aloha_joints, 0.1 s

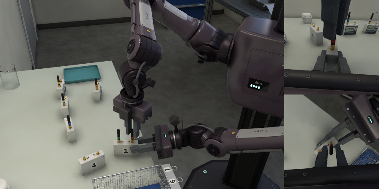R joints -27 127 27 113 -72 28 139, 434 -339 99, 0 0 -100, 7 100 0, 18. L joints 86 -10 -123 88 19 -38 -84, 431 -335 39, 49 -85 -21, -87 -50 0, 25. Torso joints 565. Camera 1002 8 692, -73 -40 -56, -49 87 1
[1.504, -0.178, -2.146, 1.537, 0.336, -0.667, -1.467, 0.22, -0.464, 2.216, 0.474, 1.966, -1.253, 0.482, 2.417, 0.17, 0.565]

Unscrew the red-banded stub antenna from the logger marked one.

[1.505, -0.178, -2.146, 1.537, 0.337, -0.667, -1.467, 0.00, -0.490, 2.189, 0.517, 1.961, -1.292, 0.465, 2.877, 0.00, 0.565]
